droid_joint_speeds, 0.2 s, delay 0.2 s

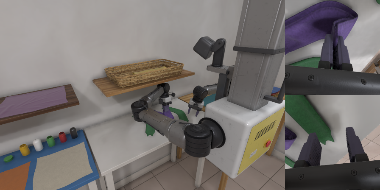R joints 82 45 -81 136 78 -91 -35, 383 -141 71, 18 9 -98, -80 -57 -19, 46. L joints 85 12 -82 80 96 -101 -23, 527 -6 72, -23 1 -97, -97 4 23, 5. Torso joints 345. Base. Camera -268 648 664, 79 -45 -41, -51 -86 -4

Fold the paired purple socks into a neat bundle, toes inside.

[0.00, -0.01, 0.00, 0.00, 0.00, 0.00, 0.00, 0.51, -0.09, -0.16, -0.01, -0.58, 0.03, -0.07, -0.25, 1.00, 0.000, 0.000, 0.000, 0.00]
